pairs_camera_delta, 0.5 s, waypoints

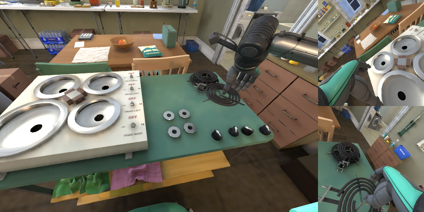R 270 -68 446, -4 69 72, 74 -47 49, 38, tips 15 21 124, 21 74 125, 4 74 125, -13 68 122, -28 70 109. L -451 -81 285, -4 69 73, 17 72 -67, 96, tips 15 12 123, 21 -106 124, 4 -106 125, -13 -107 122, -28 -104 102. Base. Head -10 33. Camera 1195, 4 -68 -73

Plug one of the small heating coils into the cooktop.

R: position x=-2 y=-1 z=-1 rotation rx=-0.1 ry=+0.0 rz=+0.0 grip=-15 thumb thumb_x=+3 thumb_y=+39 thumb_z=-15 index index_x=-1 index_y=-23 index_z=-6 middle middle_x=+1 middle_y=-13 middle_z=-4 ring ring_x=+1 ring_y=-5 ring_z=-1 little little_x=+0 little_y=+1 little_z=+0 | L: position x=-2 y=+1 z=+1 rotation rx=+0.0 ry=+0.1 rz=-0.1 | base forward=-1 left=+123 turn_left=+0.2
